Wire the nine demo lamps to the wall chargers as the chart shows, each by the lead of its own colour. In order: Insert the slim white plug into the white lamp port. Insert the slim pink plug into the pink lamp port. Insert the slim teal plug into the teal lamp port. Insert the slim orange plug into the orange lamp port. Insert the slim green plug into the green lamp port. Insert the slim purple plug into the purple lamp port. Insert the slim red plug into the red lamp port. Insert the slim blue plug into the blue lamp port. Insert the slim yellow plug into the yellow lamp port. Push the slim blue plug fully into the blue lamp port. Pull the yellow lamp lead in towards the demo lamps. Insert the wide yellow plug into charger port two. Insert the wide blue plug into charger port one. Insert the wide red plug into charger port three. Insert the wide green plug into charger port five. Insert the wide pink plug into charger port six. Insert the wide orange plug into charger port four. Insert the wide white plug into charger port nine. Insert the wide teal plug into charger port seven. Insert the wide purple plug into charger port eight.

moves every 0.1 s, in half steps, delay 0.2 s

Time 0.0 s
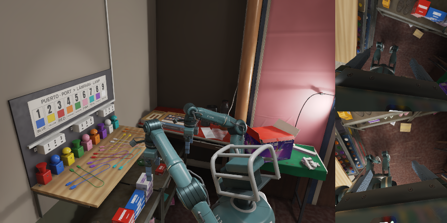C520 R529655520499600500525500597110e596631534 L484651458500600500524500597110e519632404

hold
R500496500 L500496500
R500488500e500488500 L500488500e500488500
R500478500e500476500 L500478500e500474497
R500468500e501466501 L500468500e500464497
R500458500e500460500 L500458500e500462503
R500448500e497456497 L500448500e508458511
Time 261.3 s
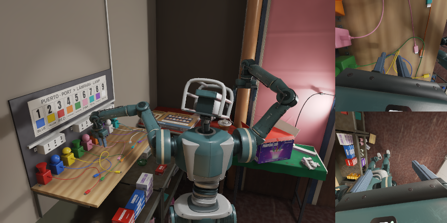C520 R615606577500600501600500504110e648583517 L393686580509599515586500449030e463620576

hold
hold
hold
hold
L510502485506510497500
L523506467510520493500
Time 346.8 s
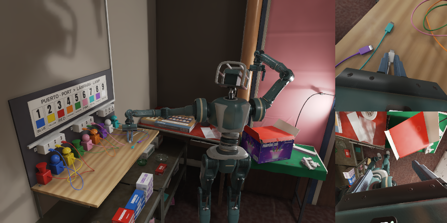C520 R682606713500600501600500503110e715583653 L429704630507580440401500489016e496669689

hold
L497472503500504500500e498484507
L496446507500510500500e500472514
L491444514500520500500e507478519
L485456522500528500500
L482468528500534500500
L480474531500538500500
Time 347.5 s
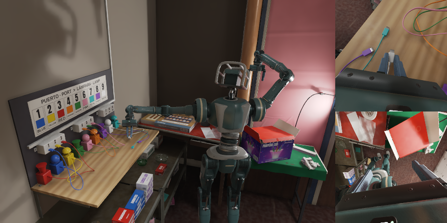C520 R683606713500600501600500503110e715583653 L427695632500580440400500500016e496665692

L480474531500540500500
L481472529500538500500
L482474531499538501500
L481476532500538500500
L480474534500540500500
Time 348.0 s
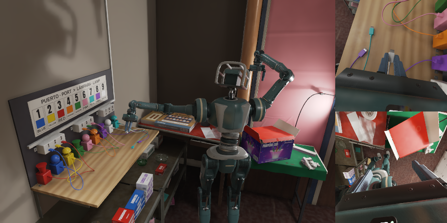C520 R683606713500600501600500503110e715583653 L422687640480580443406501535016e501663698

L481474532500538500500
L482474534500538500500
L481474532501538501500
L482474534501540501500
L482474534500540500500e510470513
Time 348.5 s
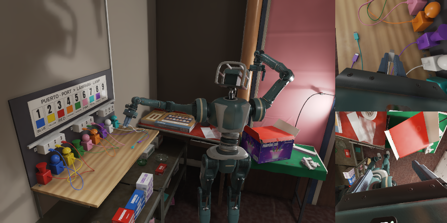C520 R683606713500600501600500503110e715583653 L417680649461580454425501566016e505659703

L482474534500538500500e507468510
L482474534500538500500e501474504
L484474535500538500500
L484472535500538500500
L485472536501540501500
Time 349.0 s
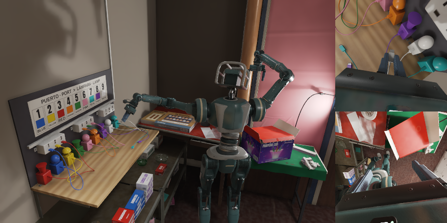C520 R683606713500600501600500503110e715583653 L412673658447580471453501588016e507652705

L485474536501540501500
L487474535500538500500
L485474534500538500500
L485474534501538501500
L487474535501538501500
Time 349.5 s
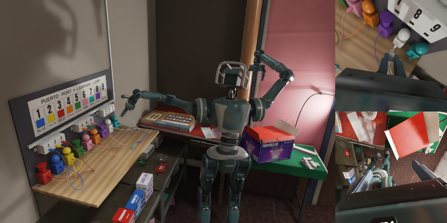C520 R683606713500600501600500503110e715583653 L408666668440580492488501599016e506645705

L487474535500538500500
L482476534500536500500
L477484533500530500500
L471492531500524500500
L466500525501516501500
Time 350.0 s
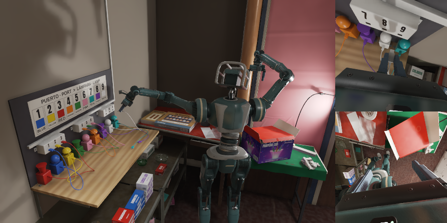C520 R683606713500600501600500503110e715583653 L404659677441579513522501598016e502638701

L466506513
L480506505
L494502503
hold
hold
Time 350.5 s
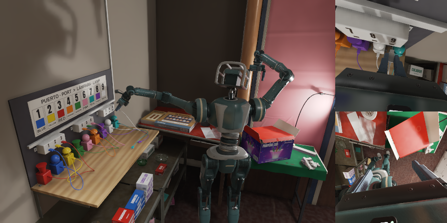C520 R682606713500600501600500503110e715583653 L396660681442579519531501595016e497637695

hold
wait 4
L492498497
L486496494
L487496496
L492498500500500500500
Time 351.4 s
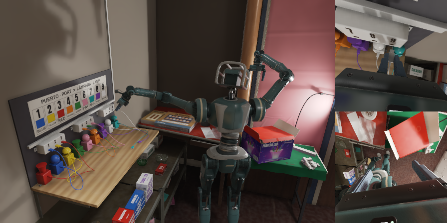C520 R683606713500600501600500503110e715583653 L396660681442579518531501595016e497637695

L494500503
L493500504
L491502503
L490502501
L489502503
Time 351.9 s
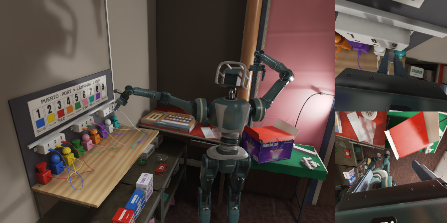C520 R683606713500600501600500503110e715583653 L393659681442579518531501595016e495636692

L487504504
L483506505
L479506507
L479508507
L479508507
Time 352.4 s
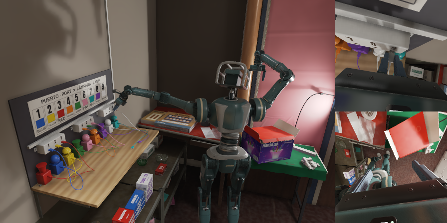C520 R683606713500600501600500503110e715583653 L392659681442580518531501595016e493636690

L483508505
hold
hold
L493504501
L501500499
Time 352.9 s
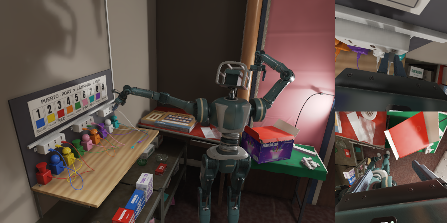C520 R684606713500600501600500503110e715583653 L390659682443580518531500595016e492636688

L504500499
hold
hold
hold
hold
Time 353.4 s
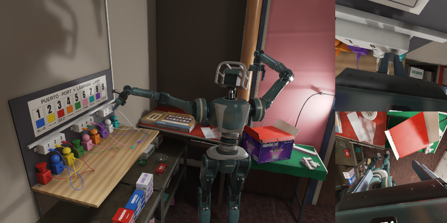C520 R682606714500600501600500503110e715583653 L390659682441579518531501595016e493636690

hold
hold
hold
hold
hold
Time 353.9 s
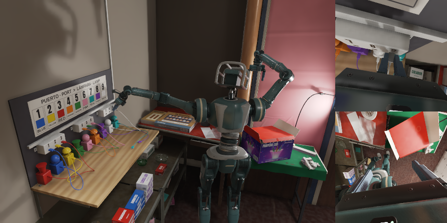C520 R682606713500600501600500503110e715583653 L390659682441579518531501595016e493636690

hold
hold
hold
hold
hold
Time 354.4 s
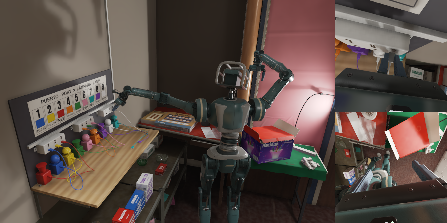C520 R682606713500600501600500503110e715583653 L390659682441579518531501595016e493636690

L504500499499500499514
hold
hold
hold
hold
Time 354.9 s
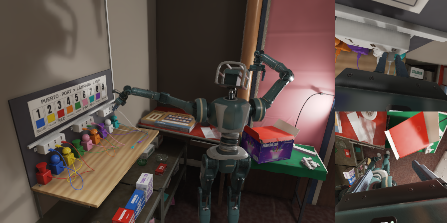C520 R683606713500600501600500503110e715583653 L391659682442579518531501595029e493636690

hold
hold
L516478493e508484509
L531462484500496500500e519476520
L540468470500484500500
L539488457500474500500
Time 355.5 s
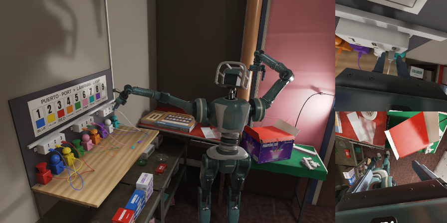C520 R682606713500600501600500503110e715583653 L393657681442579518531501595030e494635691

L532506450500468500500
L527516447501464499500
L524520447500464497500
L527520447499464499500
L527520447499462499500
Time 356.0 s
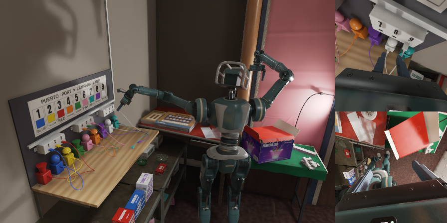C520 R682606713500600501600500503110e715583653 L402656668439579502504500600030e500636698

L528520445499462499500
L528522445500464500500
L528522448500464500500
L528520448499462499500
L529520447499462499500
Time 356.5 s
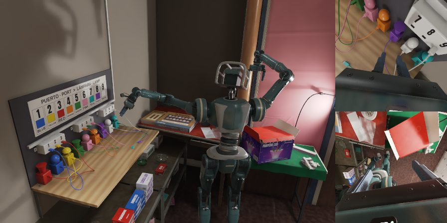C520 R682606713500600501600500503110e715583653 L410661654442579482470500595030e502643701

L531520445500464500500
L529520447500464500500
L529520447500464500500
L531520448500462497500
L531520448500462497500e492510491
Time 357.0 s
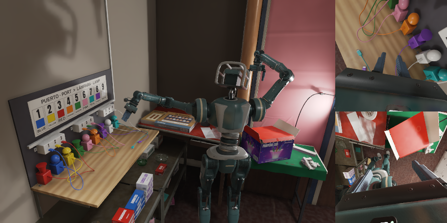C520 R683606713500600501600500503110e715583653 L418666640452579463440500580030e502649701

L531520448500464500500
L531520448500464500500
L532518450500464500500
L532520450500464500500
L532520450499462499500
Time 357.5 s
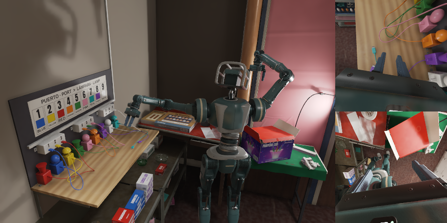C520 R683606713500600501600500503110e715583653 L427672626467580450416500555030e500653699

L532526450499462499500
L531538454500466500500
L523560464500474500500
L515576478500484500500
L507568490500492500500
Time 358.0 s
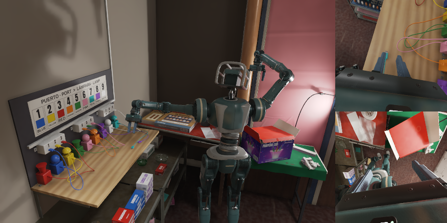C520 R682606713500600501600500503110e715583653 L435680613485580442403500524030e497658694

L501544499
L501522501
hold
L500500500
hold
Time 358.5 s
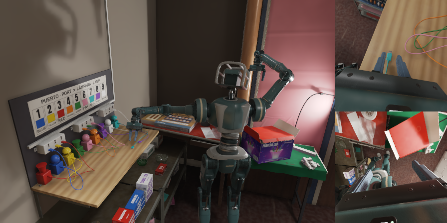C520 R682606713500600501600500503110e715583653 L437693611489580441402500519030e497663694

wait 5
L501528496
L502554493500502500500
L499556493
L499544496500502500500
L500524497
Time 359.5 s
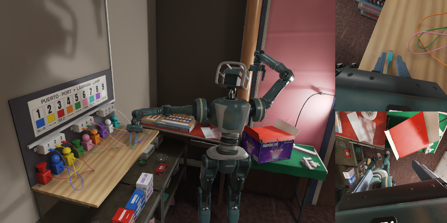C520 R683606713500600501600500503110e715583653 L437698610488580441402500520030e498665694

hold
hold
L500500500500500500470
hold
hold
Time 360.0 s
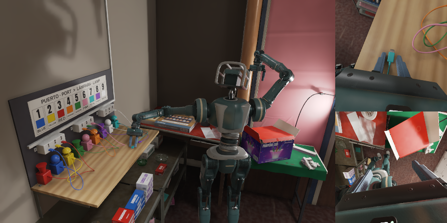C520 R683606713500600501600500503110e715583653 L437704609488580441402500520030e498667693

hold
hold
hold
L497472503500504500500e499482504
L491446508500508500500
L483442517500518500500
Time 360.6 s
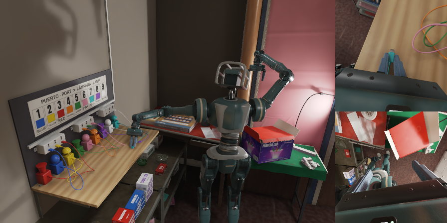C520 R682606713500600501600500503110e715583653 L437704609488580441402500520016e498667693

L474454525500530500500
L467464532500536500500
L467468535500538500500
L465468536500538500500
L465468536501538501500
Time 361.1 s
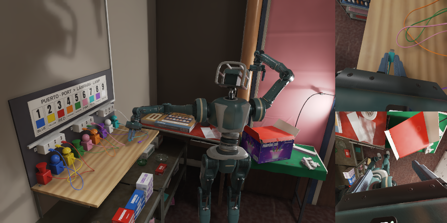C520 R683606713500600501600500503110e715583653 L431692614476580445408500540016e499661696

L465470536501538501500
L465470536500538500500
L467470538500538500500
L467468538500540500500
L468468536501540501500
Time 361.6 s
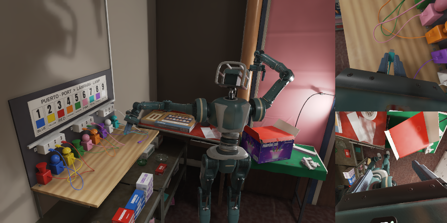C520 R683606713500600501600500503110e715583653 L422683624459580457428500569016e499655698

L468470536501538501500
L468470536500538500500
L468470539500538500500
L470468538501538501500
L470468538501538501500
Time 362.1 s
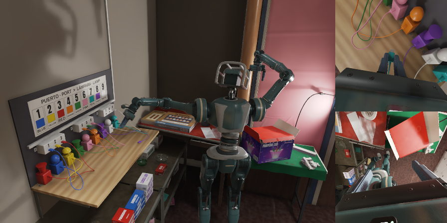C520 R683606713500600501600500503110e715583653 L413675634446580474458501591016e498649697

L470468538500538500500
L471470539500538500500
L472470538500538500500
L471468539501538501500
L471470536501536501500
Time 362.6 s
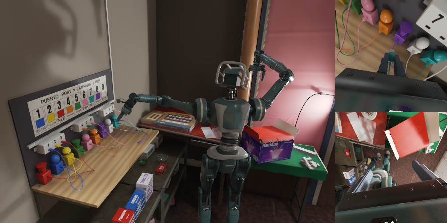C520 R682606713500600501600500503110e715583653 L405666644440580495492501600016e495643693

L470472535500534500500
L464480535500530500500
L461488532501526501500
L461498523501514501500
L467506515
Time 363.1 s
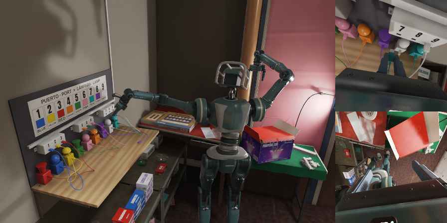C520 R683606713500600501600500503110e715583653 L396659654442580514525501597016e490637684

L480506508
hold
hold
L500500500
hold
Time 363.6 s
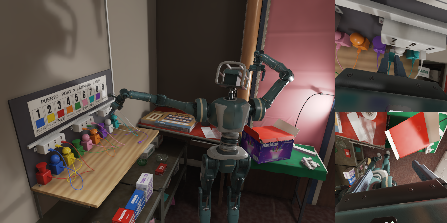C520 R682606713500600501600500503110e715583653 L389660658443580518530500595016e487637678

hold
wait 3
L490496498
L483496500
L483498500
L487500501
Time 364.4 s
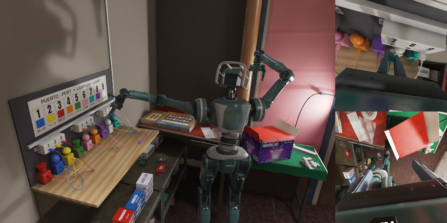C520 R683606713500600501600500503110e715583653 L389659658443580518530500595016e486637677

L491502503
L491502503
L489502503
L486502505
L483504505
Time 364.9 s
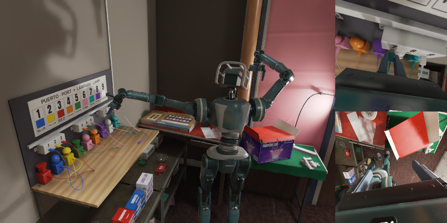C520 R683606713500600501600500503110e715583653 L385660658443580518530500595016e485636673

L479506507
L476508507
L477508505
L482508504
hold
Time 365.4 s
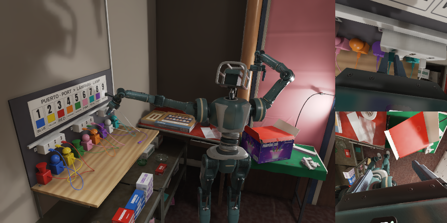C520 R683606713500600501600500503110e715583653 L383660659444581518531500595016e483636669

hold
L493504501
L501500499
L504500499
hold
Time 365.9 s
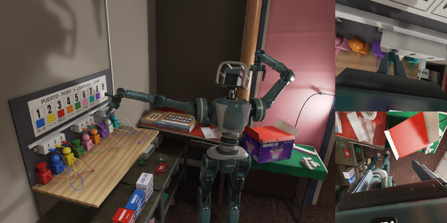C520 R683606713500600501600500503110e715583653 L383660659444581518531500595016e483636670

hold
hold
L503498497500500500514
hold
hold
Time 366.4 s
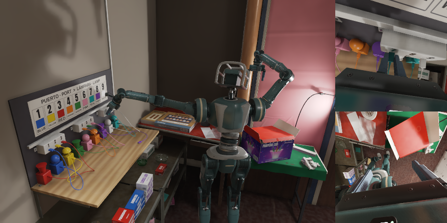C520 R682606713500600501600500503110e715583653 L383660659442580518530500595016e484637672

hold
hold
hold
hold
L519478493
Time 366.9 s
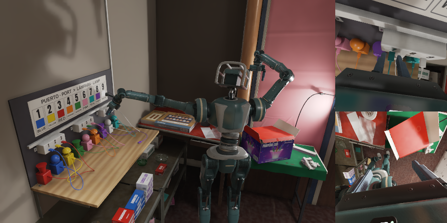C520 R682606713500600501600500503110e715583653 L384659659442580518530500595030e484637672

L540460487
L563466479500492500500e526488556
L580484470499484499500e534498570
L594506465500476497500e540514576
L598522461500470497500e542526573
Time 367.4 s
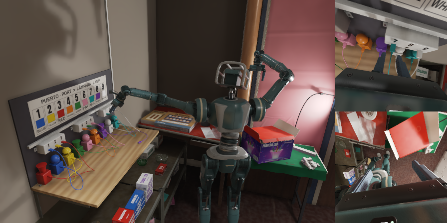C520 R683606713500600501600500503110e715583653 L394653655442580516527500596030e487635679

L597530459500464497500e543530564
L590532461500462497500e543528556
L583532462500460497500
L576530463499460496500
L571530465499460496500
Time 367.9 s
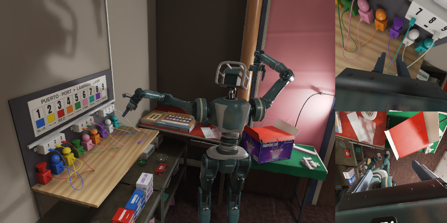C520 R683606713500600501600500503110e715583653 L419659645440580499497499600030e498640697

L567530466499460499500
L564530469499460499500
L560530470500460497500
L554530473500462497500
L550530474500462497500
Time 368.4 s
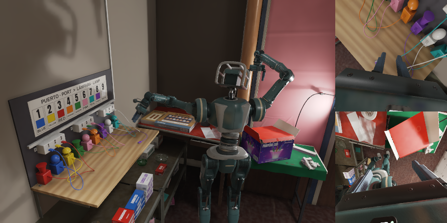C520 R683606713500600501600500503110e715583653 L437666636445581477461500592030e507649706

L544528477500460497500
L539528480499460499500
L520530486500462500500
L503538492500464500500
L494562497500474497500
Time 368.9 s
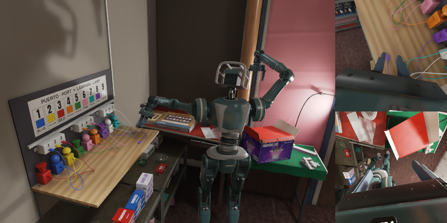C520 R683606713500600501600500503110e715583653 L449674630458581459431500572030e513656710

L492582500500484497500
L494574503500492500500
L499550501
L501524501
L500506500
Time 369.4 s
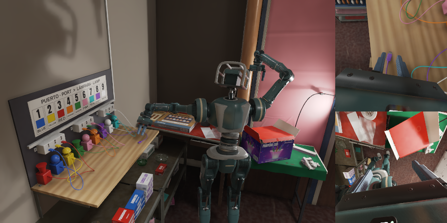C520 R682606713500600501600500503110e715583653 L448691630466581453419500559030e516665710

L500500500
hold
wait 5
L499528499499504501500
L496554496497508503500
L496556496497508503500
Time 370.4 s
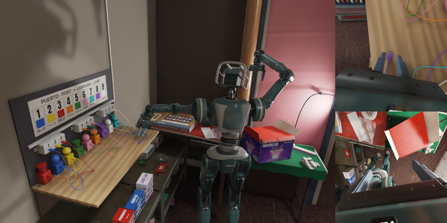C520 R683606713500600501600500503110e715583653 L448693630465581453419500559030e516666710

L496542496
L500524497
L500508500
hold
L500500500500500500470
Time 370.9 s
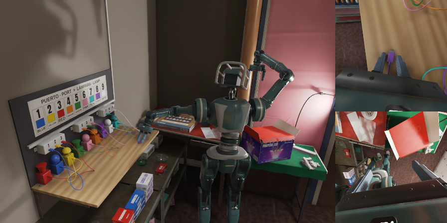C520 R682606713500600501600500503110e715583653 L447704629462580453422500563030e519671709

L500500500
hold
hold
hold
hold
